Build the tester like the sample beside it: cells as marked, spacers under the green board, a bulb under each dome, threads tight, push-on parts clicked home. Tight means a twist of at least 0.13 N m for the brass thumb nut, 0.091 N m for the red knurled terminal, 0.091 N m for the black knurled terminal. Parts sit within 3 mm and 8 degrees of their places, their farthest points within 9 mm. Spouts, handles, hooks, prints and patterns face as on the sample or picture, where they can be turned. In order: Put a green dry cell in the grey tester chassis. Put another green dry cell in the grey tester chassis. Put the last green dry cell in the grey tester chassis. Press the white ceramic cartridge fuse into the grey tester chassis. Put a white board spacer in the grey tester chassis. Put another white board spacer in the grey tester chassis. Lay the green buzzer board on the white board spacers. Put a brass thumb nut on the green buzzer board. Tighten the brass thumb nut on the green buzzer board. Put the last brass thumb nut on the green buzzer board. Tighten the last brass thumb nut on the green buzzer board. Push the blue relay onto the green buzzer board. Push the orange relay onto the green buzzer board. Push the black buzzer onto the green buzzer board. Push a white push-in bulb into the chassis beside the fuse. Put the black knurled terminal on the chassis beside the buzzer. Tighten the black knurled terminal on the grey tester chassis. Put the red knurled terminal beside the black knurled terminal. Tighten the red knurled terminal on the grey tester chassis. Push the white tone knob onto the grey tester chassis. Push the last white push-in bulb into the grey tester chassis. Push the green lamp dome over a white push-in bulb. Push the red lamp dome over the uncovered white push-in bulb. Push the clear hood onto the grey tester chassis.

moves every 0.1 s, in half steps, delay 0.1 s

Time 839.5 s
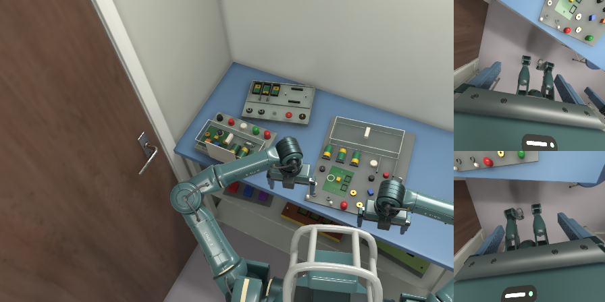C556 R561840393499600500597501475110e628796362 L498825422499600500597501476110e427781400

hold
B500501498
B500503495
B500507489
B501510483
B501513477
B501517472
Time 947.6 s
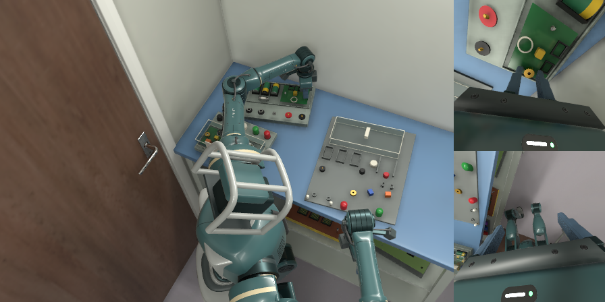C556 R539840375500600501514501401110e536796301 L520888564499600500503500600029e455827527

hold
L500500500500500500485
hold
hold
hold
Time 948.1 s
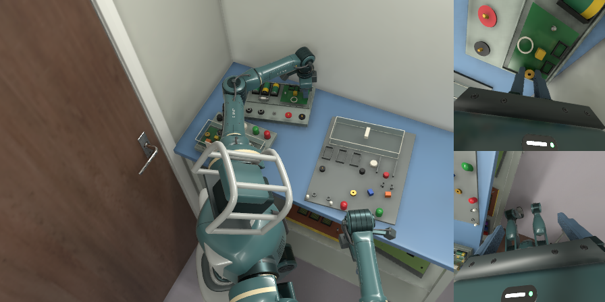C556 R539840375500600501514501401110e536796301 L520889563500600500503500600019e455827527

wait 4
L502500502
hold
hold
L502500502500544500500
L502500502500588500500
L502500502502606500500
L502500502502606500500
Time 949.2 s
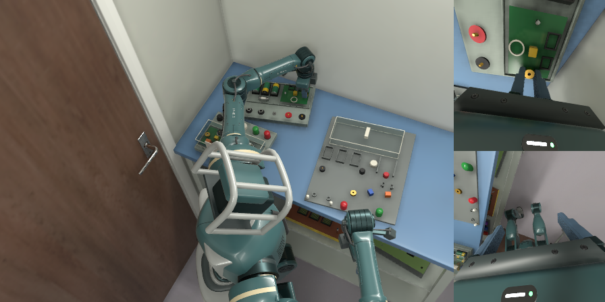C556 R539840375500600501514501401110e536796301 L520889564499600500542500591018e455827527

L502500502502608500500
L502500502502608500500
L502500502502608500500
L502502500502608500500
L502502500502608498500
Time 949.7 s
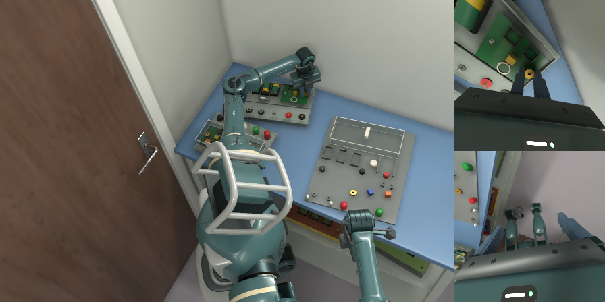C556 R539840375500600501514501401110e536796301 L520889564499600500599501515018e455827527

L502502500500608498500
L502502500500606500500
L502502500500598500500
L500502502500562500500
L500502502500524500500
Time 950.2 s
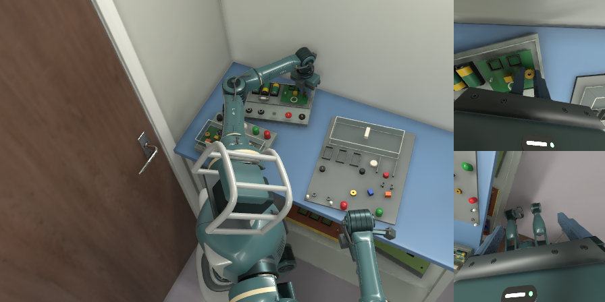C556 R539840375500600501514501401110e536796301 L520889564500600501571501430018e455827527

hold
hold
L500502502500498500511
hold
L500502500
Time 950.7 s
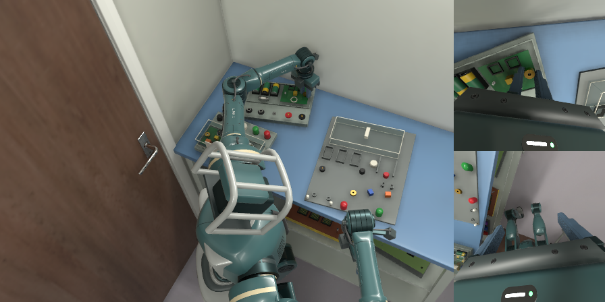C556 R539840375500600501514501401110e536796301 L520889564500600501568501427027e455827527

hold
L500500500500492500500
L500500500500456500500
L500500500500416500500
L500500500500396500500
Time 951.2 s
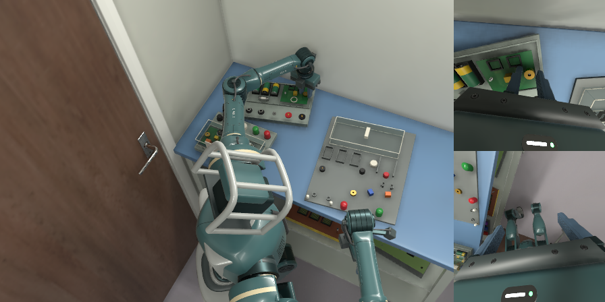C556 R539840375500600501514501401110e536796301 L520889564500600501582501443029e455827527

L500500500500392500500
L500500500500392500500
L500498500500392500500
L500498500500392500500
L500500500500392500500
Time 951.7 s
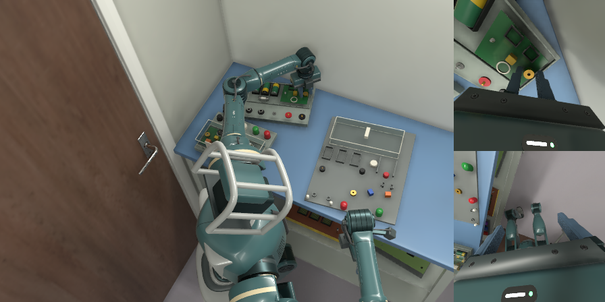C556 R539840375500600501514501401110e536796301 L520889564499600501592501538029e455828527

L500500500500392500500
L500500500500392500500
L500500500500392500500
L500500500500400498500
L500500500500436498500
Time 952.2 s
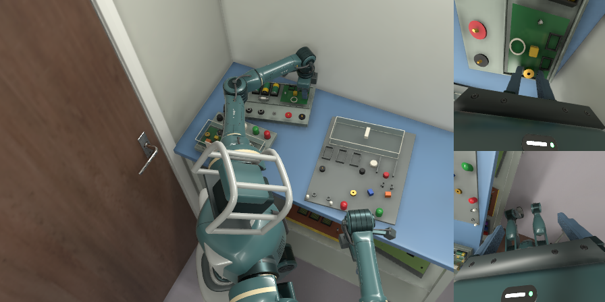C556 R539840375500600501514501401110e536796301 L520889564499600500519500598029e455828527

L498500500500476500500
hold
hold
L500500500500502500485
hold
hold
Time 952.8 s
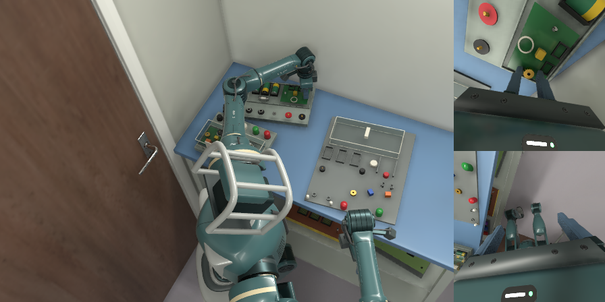C556 R539840375500600501514501401110e536796301 L520889564499600500500500600025e455828527

hold
L500500502500506500500
L500500502500542500500
L500500502500582500500
L500500502500600500500
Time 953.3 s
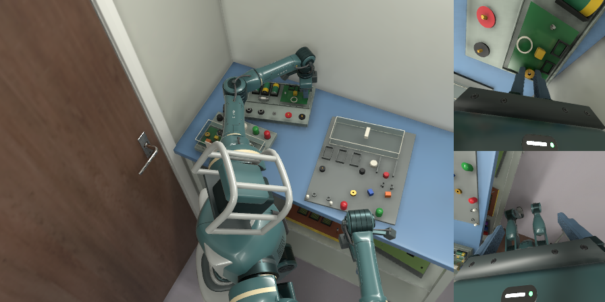C556 R539840375500600501514501401110e536796301 L520889563499600500512500599018e455828527

L500500502500604500500
L500500502502606500500
L500500502502606500500
L500500502500604500500
L500500502500606500500
